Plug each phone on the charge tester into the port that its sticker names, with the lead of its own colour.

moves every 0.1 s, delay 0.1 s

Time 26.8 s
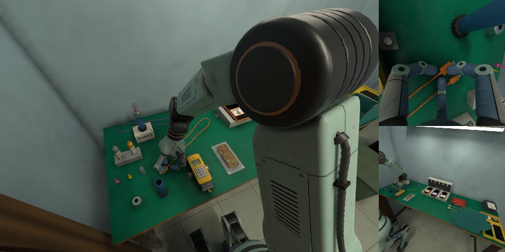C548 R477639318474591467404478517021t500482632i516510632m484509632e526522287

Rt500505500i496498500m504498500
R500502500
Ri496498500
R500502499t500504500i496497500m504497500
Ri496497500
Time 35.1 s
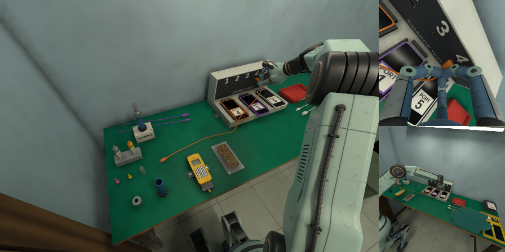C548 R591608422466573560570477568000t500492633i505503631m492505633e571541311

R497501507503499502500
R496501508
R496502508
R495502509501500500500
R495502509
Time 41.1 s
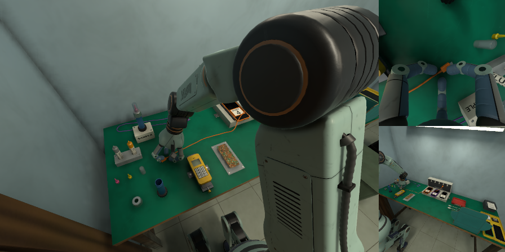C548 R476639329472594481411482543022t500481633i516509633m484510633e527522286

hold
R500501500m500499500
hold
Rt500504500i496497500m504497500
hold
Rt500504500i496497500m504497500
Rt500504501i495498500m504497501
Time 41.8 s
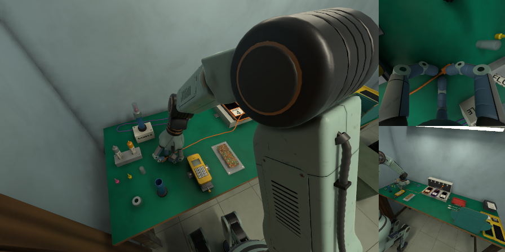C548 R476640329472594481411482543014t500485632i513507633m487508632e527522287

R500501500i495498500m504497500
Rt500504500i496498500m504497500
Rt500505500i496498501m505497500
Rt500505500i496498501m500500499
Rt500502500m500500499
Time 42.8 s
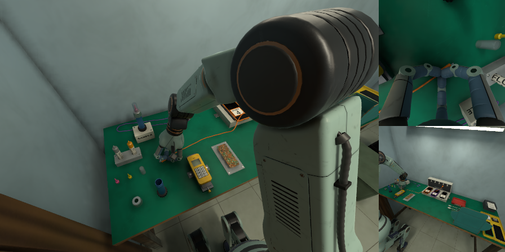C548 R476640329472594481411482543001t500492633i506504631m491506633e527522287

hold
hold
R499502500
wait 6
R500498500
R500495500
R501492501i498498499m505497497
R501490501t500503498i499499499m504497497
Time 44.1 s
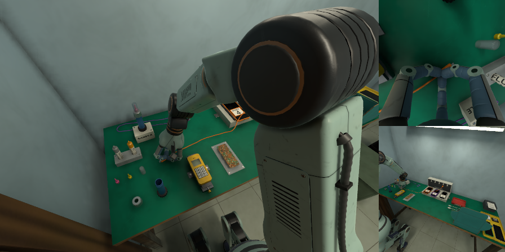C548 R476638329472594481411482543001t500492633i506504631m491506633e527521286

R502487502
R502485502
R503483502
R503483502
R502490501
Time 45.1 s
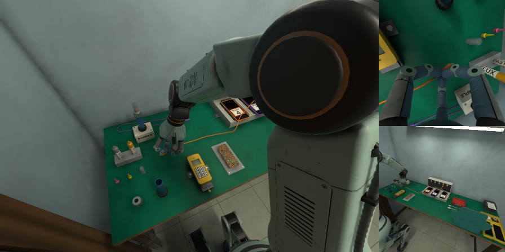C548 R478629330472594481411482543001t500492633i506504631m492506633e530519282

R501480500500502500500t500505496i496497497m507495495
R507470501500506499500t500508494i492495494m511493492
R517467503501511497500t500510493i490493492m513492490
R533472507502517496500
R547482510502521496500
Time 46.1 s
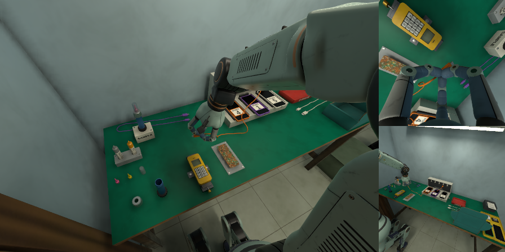C548 R516612338474596505458484589000t500492633i505504631m492505633e542510260

R555501511504532501500m518489483
R556501512503532503500
R556501512503532504500i485490486
R557501512504531505500
R556501512504529506500
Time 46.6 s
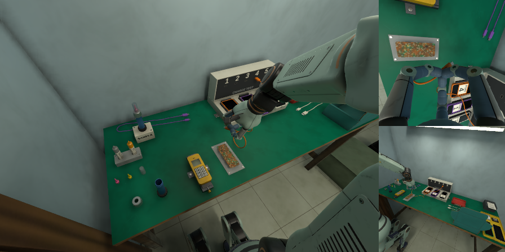C548 R546612345476593527517477596000t500493633i505504631m492505633e541509257

R555504514503527506500
R552509516503525506500
R539519520503520506500
R524527522503515505500
R509529521502510503500
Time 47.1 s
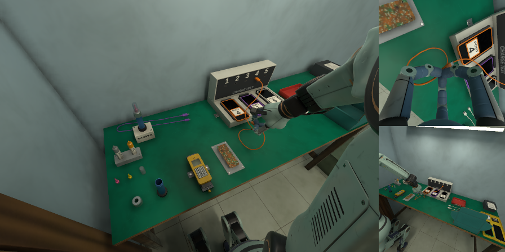C548 R569619354478589541556477580000t500493633i505504631m492505633e546512270

R500526517501506501500
R496521513
R496516510t500513490i487491488m516490485
R497509505t500510493i490493492m513492489
R499502501
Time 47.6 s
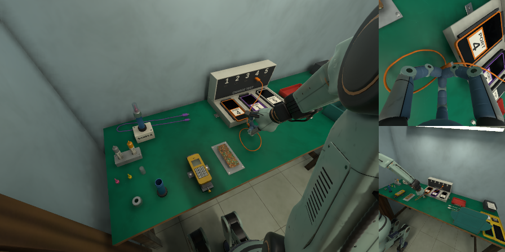C548 R568629361479588542561477576000t500493633i505504631m492505633e550515279

hold
Rt500511492i489493491
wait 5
R499501504502502500500
R498501508503504500500
R497501508502503500500
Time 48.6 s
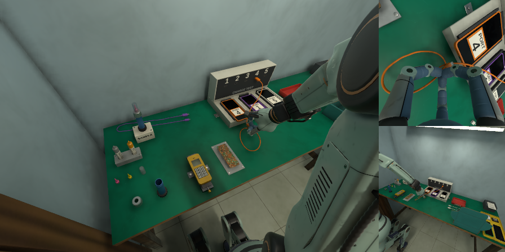C548 R568629362480587545562476575000t500493633i505504631m492506633e550515279

R497500507
R498500505
hold
hold
hold
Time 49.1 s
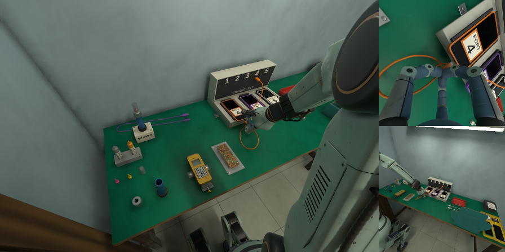C548 R567629365481587546563475573000t500493633i505504631m492506633e550516280

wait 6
R500500501
R499499502501501501500
R498499503
R498499503
R498500503502499501500
R499500503504499502500
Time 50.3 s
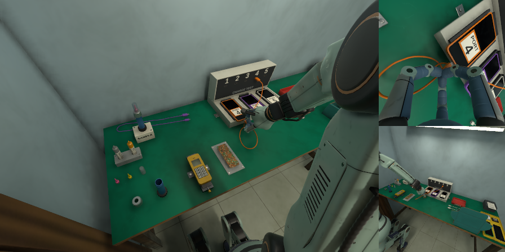C548 R566629366480586547564475572000t500493633i505504631m492506633e550516281

R499501503505499502500
R498501504505499502500t500512491i488492489m515490487
R498501505505499502500t500513490i486491488m517489485
R498500505504499502500t500514489i485490486m518489483
R497501505
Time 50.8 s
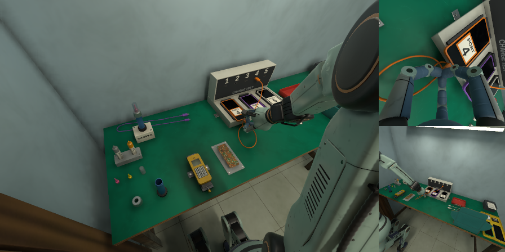C548 R566629367476581554564471571000t500493633i505504631m492505633e550516282

R497501506
hold
hold
hold
hold
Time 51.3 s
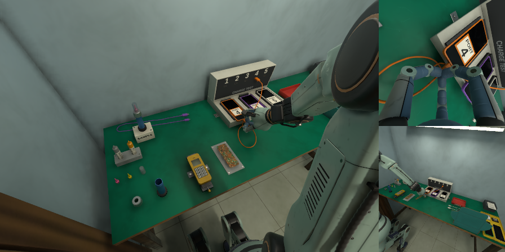C548 R565629368476580555564471571000t500492633i505504631m492505633e550516282

R497501505
hold
R498501503t500511491i489492489m515491486
R500501501t500501496i499498496m505497494
R501501499t500491500i509504501m494503499
R501500498t500488501i512506502m491505500
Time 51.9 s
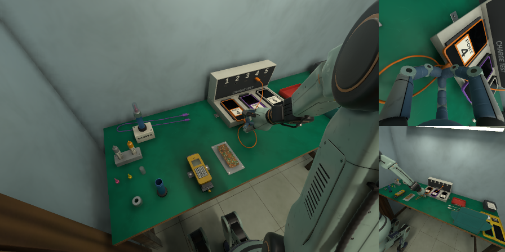C548 R566629367476580555564471571002t500490632i506504630m492505632e551516282

R501498497t500488502m490505501
R501497497t500495500i506503501m495503501
R502492496
R503485494t500501499
R504479491
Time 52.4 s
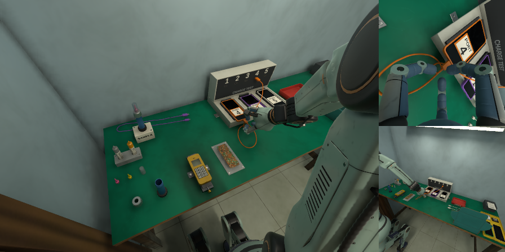C548 R566625365476580555564471571023t500480633i516509632m483510633e550515278

R505475488
R505473489
R504473491
R503482495500500500500
R501493498
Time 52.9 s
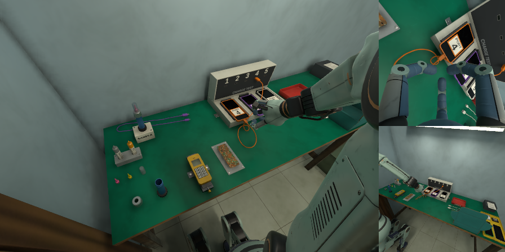C548 R569612360476580555564471571023t500481633i517509632m483510633e545511268

hold
hold
R491500504
R480500508500499498500
R471500511500493492500
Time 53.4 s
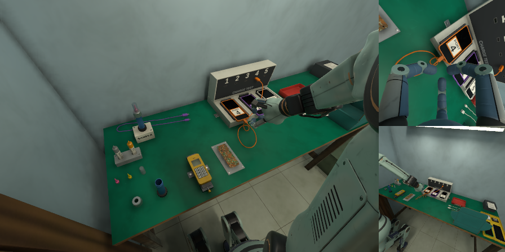C548 R565612362476580555563470572023t500481633i517509632m483510633e544511267

R465500514501486486500
R463500515500481482500
R464499514499478479500
R465499514499476478500
R467499513499476479500
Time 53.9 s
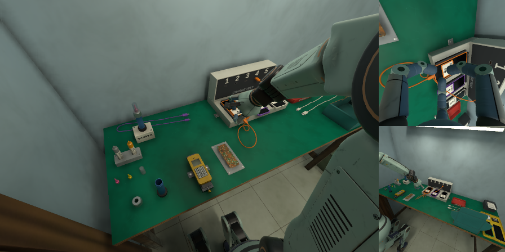C548 R546612369488587547522456587023t500481633i517509632m483510633e543512267

R469500512497475479500
R471500511496474479500
R472500511495474480500
R473500511495474481500
R473500511494474481500
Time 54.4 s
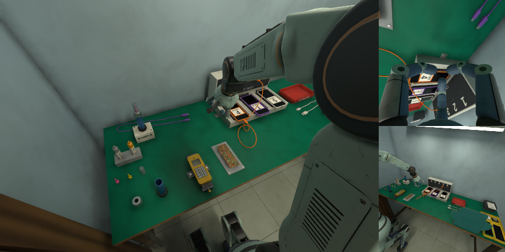C548 R530612375502593538462466586023t500481633i517509632m483510633e540515276

R474500511493474482500
R473501510491474482500
R473501510491474483500
R473500511490474484500
R472500511489474485500
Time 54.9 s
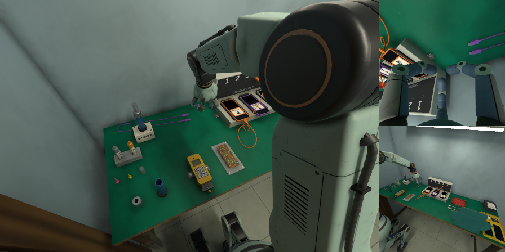C548 R516612381518595527419499559023t500481633i517509632m483510633e532522288

R471501512488474485500
R470502512487474486500
R469503512487474487500
R468505513486475487500
R470510512487477488500
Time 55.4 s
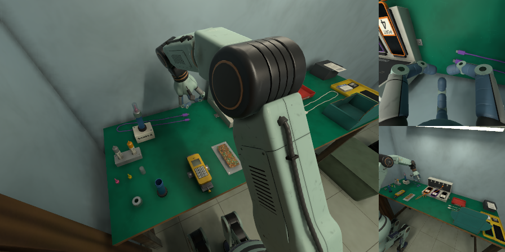C548 R500613387533593515406532510023t500481633i517509632m483510633e519537303

R474517510488480491500
R482522507490485493500
R489526505493489495500
R495524502496494498500
R498518501
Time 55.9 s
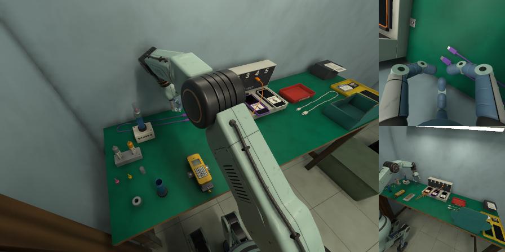C548 R492624391541591509411542480023t500481633i517509632m483510633e510552312

R500509500
R500503500501500500500
hold
R500500500
R500502500
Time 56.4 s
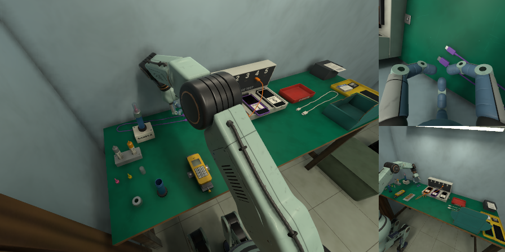C548 R491627391541591510411542480023t500481633i517509632m483510633e509553312

R501509501
R502517501500499500500
R502522501
R501522501
R500518501
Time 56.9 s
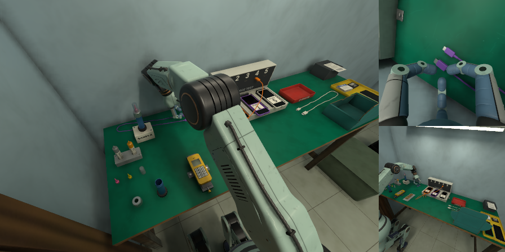C548 R492636391541591510412542480023t500481633i517509632m483510633e509555314

R500512500
R500506500
hold
hold
Rt500505500i496499500m504498500
hold
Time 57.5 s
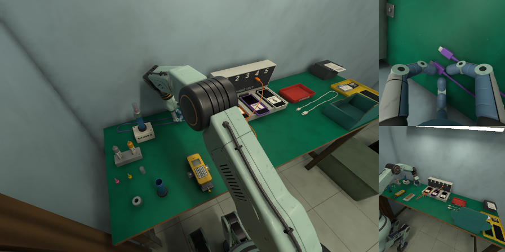C548 R492639392541591510411542480021t500482633i517509632m484509632e509557314

R501502500t500505500i496498500m504498500
Rt500504500i495498500m504498500
Rt500504500m504498500
Ri495498500m504498500
Ri495498500m500499500
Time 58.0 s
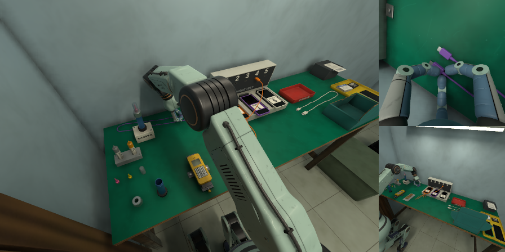C548 R492639391541591510411542480010t500489632i513507633m489507633e509556314

Rt500501499i497499498m503498498
Rt500503498i495498496m506496496
Ri495498496
hold
Rt500501500
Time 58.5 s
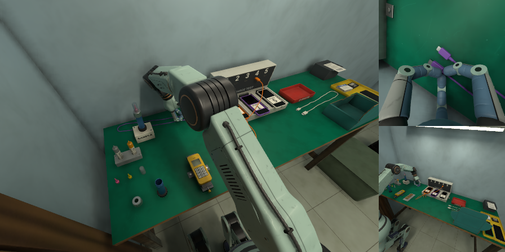C548 R492639391541591510411542480003t500492630i511505631m492504631e509556314

hold
R500502501
hold
R501502501
hold
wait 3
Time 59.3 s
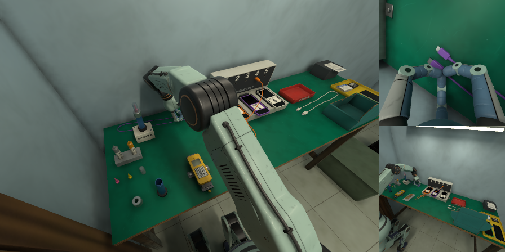C548 R492639391541591510411542480003t500492630i511505631m492504631e509557314

hold
R500498501
R500494500
R499491500i496499498
R498490500t500500501i498500500m501500499
R497488500i499500500m501500500
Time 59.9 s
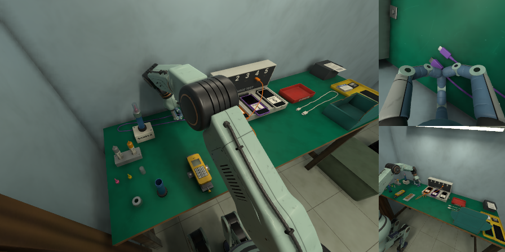C548 R492636391541591510411542480002t500492630i509505631m493504631e509556314

R497485499
R497483499
R497483499i499499499m502499499
R498490500
R499497500
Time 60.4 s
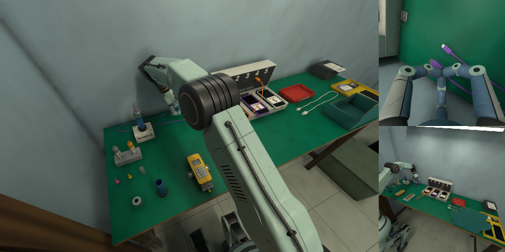C548 R490628391541591510412542480002t500492631i509505631m492504632e509554312

R500500500
hold
R501498500t500501500i498499499
R500492500i497499499m503499498
R500484500t500502499i496499498
R500476500t500503499i495498497m505498497
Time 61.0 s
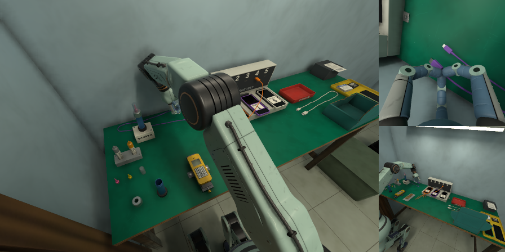C548 R490626391541591510412542480002t500492631i509505632m493504632e509553312

R500472500t500503498i494497496m506497496
R500471501t500503498
R500475500m507497495
R500480500
R500485500
